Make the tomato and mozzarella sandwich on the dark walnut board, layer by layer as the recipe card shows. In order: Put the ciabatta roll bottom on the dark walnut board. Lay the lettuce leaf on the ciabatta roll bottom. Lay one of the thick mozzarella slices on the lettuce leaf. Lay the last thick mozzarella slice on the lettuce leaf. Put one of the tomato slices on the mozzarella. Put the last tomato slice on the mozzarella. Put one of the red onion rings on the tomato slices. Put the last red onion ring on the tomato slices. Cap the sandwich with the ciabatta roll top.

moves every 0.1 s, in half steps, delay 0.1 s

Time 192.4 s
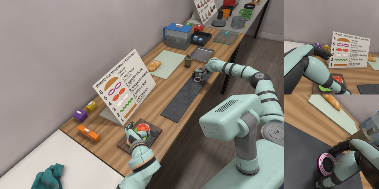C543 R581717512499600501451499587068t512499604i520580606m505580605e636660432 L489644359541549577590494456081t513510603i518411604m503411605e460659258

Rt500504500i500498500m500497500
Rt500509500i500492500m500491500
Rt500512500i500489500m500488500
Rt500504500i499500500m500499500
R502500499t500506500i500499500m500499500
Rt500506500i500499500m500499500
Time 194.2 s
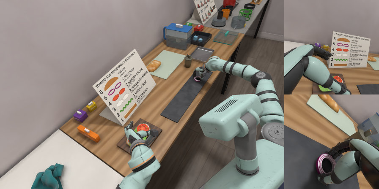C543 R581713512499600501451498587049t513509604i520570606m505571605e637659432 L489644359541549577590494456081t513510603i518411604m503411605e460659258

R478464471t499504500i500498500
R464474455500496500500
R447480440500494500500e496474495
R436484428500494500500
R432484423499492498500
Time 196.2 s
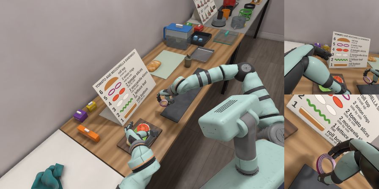C543 R514696438500600501425499567048t512509605i520570606m505571606e607637424 L489644359541549577590494456081t513510603i518411604m503411605e460659259

R432484423500490503500
R434486425501490502500
R434486425500492500500
R435484424498492501500e430500460
R439484428500492503500e436500458
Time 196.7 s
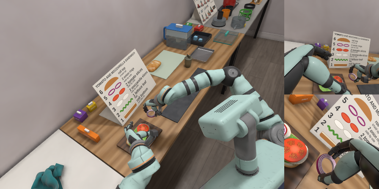C543 R494693417500600501420500560048t512509605i520570606m505571606e588635416 L489644359541549577590494456081t513510603i518411604m503411605e460659258

R448486437501494502500
R461490452501496502500
R473492468
R488494484t501504500m500497499
hold
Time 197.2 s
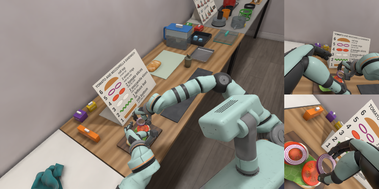C543 R482690403499600501418499557048t512509605i520570606m505571606e575635406 L489644359541549577590494456081t513510603i518411604m503411605e460658258

hold
hold
hold
hold
R504498502
hold
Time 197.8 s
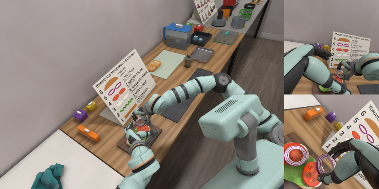C543 R482690403499600501418499557048t513509605i520570606m505570605e575635406 L489644359541549577590494456081t513510603i518411604m503411605e460658258

R506496501
R504496499
hold
R503500500
R503510500500498500500
R504522499
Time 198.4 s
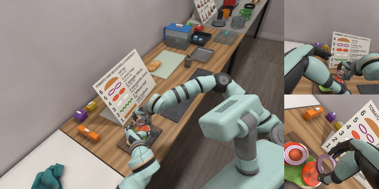C543 R483691403499600501418499557048t513509605i520570606m505570605e575635406 L489644359541549577590494456081t513510603i518411604m503411605e460658258

R504534499
R503538498498500501500
R503536498
R503530500
R503524500
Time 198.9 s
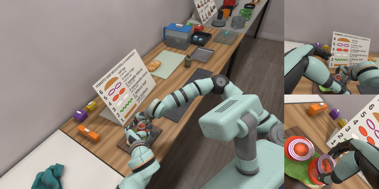C543 R483700403499600500417499556048t513509605i520570606m505570605e574639408 L489644359541549577590494456081t513510603i518411604m503411605e460658258

R504518499
hold
Rt499504500
R502496499
hold
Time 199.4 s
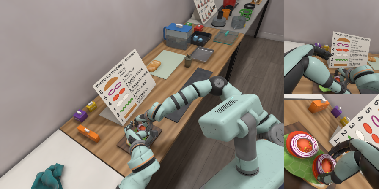C543 R483705403499600500417499556048t513509605i520570606m505570605e573642409 L489644359541549577590494456081t513510603i518411604m503411605e460658258

Rt500503500i500499500m500498500
Rt500501500i500499500m500499500
Rt500499500i500501500m500501500
Rt500499500i500502500m500501500
R503498500t500498500i500503500m500502500
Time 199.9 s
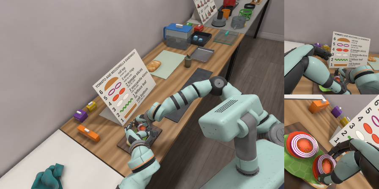C543 R483705403499600500417499556049t512508605i520570606m505571605e573642408 L489644359541549577590494456081t513510603i518411604m503411605e460658258

Rt500497500i500503500m500503500
Rt500494500i500506500m500506500
Rt501494500
R504492499
R504478499
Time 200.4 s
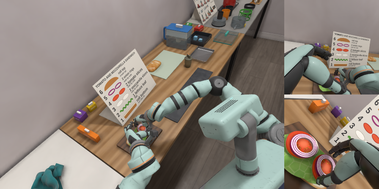C543 R483705403499600500417499556061t512503605i520576606m505577605e573642408 L489644359541549577590494456081t513510603i518411604m503411605e460658258

R504464499t500499500
R509452506498502501500e510480497
R518450514495504504500
R529458526488506511500
R540472537482510519500
